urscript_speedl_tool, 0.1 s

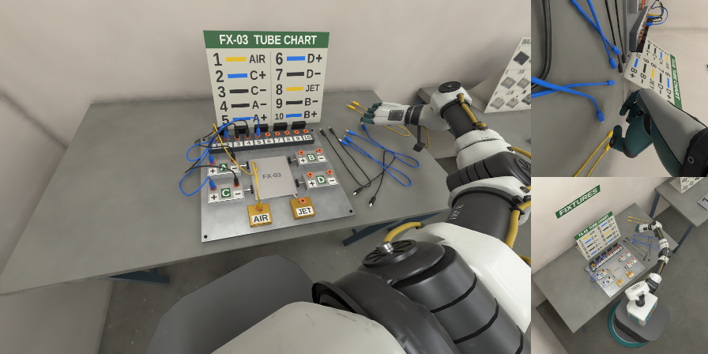R 452 441 590, -4 62 79, -100 0 -5, 10, tips 17 29 106, 18 65 107, 6 43 74, -10 40 66, -21 39 60. Base. Head -27 48. Camera 487, 6 84 55, 100 -7 0

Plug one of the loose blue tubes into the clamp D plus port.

speedl(in_tool([0.051, 0.009, 0.040, -0.08, 0.01, -0.05]), a=5)
rq_move(227)
set_thumb([0.000, 0.000, 0.000])
set_index([0.000, 0.000, 0.000])
set_middle([0.000, 0.000, 0.000])
set_ring([0.000, 0.000, 0.000])
set_little([0.000, 0.000, 0.000])
set_base([0.000, 0.000, 0.00])
set_head([0.00, 0.00])
